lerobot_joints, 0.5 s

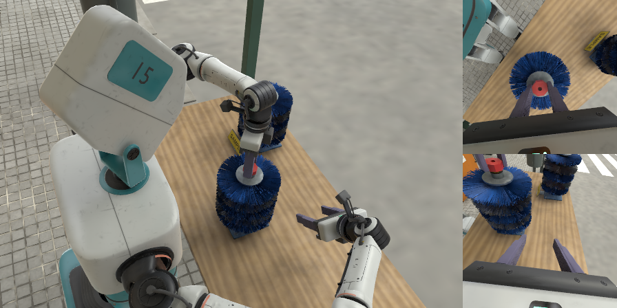R joints 99 47 -107 84 -42 55 -66, 540 -120 167, 6 70 -71, 100 -9 0, 72. L joints 106 20 -82 96 -73 102 -145, 413 45 261, 0 0 -100, 69 73 0, 38. Torso joints 324. Base. Camera 15 -522 1078, 34 58 -74, 89 -45 6
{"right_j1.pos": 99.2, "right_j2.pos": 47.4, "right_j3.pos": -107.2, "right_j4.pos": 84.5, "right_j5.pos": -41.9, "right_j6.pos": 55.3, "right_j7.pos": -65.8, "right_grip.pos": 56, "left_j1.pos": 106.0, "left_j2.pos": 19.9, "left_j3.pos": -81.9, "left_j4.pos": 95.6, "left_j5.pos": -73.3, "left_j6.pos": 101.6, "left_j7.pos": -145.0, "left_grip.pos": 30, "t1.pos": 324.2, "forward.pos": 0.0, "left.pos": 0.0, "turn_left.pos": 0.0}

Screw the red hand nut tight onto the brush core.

{"right_j1.pos": 99.2, "right_j2.pos": 47.4, "right_j3.pos": -107.2, "right_j4.pos": 84.5, "right_j5.pos": -41.9, "right_j6.pos": 55.3, "right_j7.pos": -65.8, "right_grip.pos": 56, "left_j1.pos": 106.1, "left_j2.pos": 19.9, "left_j3.pos": -82.0, "left_j4.pos": 95.4, "left_j5.pos": -73.3, "left_j6.pos": 101.6, "left_j7.pos": -144.7, "left_grip.pos": 41, "t1.pos": 324.2, "forward.pos": 0.0, "left.pos": 0.0, "turn_left.pos": 0.0}
